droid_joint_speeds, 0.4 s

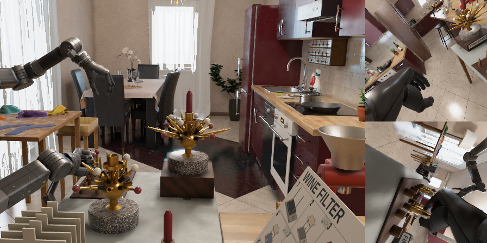R joints 14 39 -32 117 74 -34 -110, 450 -71 981, 88 34 -34, -36 93 0, 9, tips 15 29 125, 15 64 126, 6 44 74, -10 40 66, -21 40 59. L joints 76 68 -51 107 74 -79 25, 489 334 1183, 9 -2 -100, -98 18 -9, 26, tips 15 -26 125, 21 -67 125, 4 -67 125, -12 -67 122, -28 -70 109. Torso joints 370. Base. Camera 397 -1275 1391, 26 94 -20, 96 -26 2

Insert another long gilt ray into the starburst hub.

[0.00, 0.01, 0.00, 0.00, 0.01, 0.00, -0.01, 0.92, 0.000, 0.005, 0.000, 0.002, -0.005, 0.000, 0.000, 0.000, 0.000, 0.000, 0.000, 0.000, 0.000, 0.000, 0.000, 0.00, 0.00, 0.00, 0.00, 0.00, 0.00, 0.00, 0.73, 0.000, 0.000, 0.000, 0.000, 0.000, 0.000, 0.000, 0.000, 0.000, 0.000, 0.000, 0.000, 0.000, 0.000, 0.000, 0.000, 0.000, 0.000, 0.000]
